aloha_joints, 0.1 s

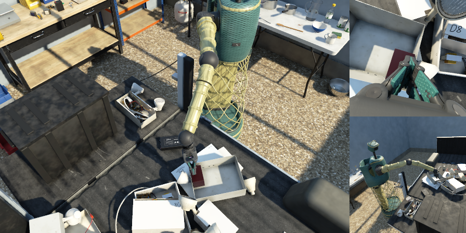R joints 99 2 -28 43 56 -49 138, 1078 -375 182, 35 18 -92, 11 -98 -15, 0. Torso joints 800. Camera 1872 -491 1597, -65 1 -76, 3 100 -1
[1.727, 0.040, -0.497, 0.743, 0.977, -0.854, 2.404, 0.00, 0.800]

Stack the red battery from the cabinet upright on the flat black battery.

[1.688, 0.045, -0.490, 0.703, 0.977, -0.840, 2.415, 0.01, 0.800]
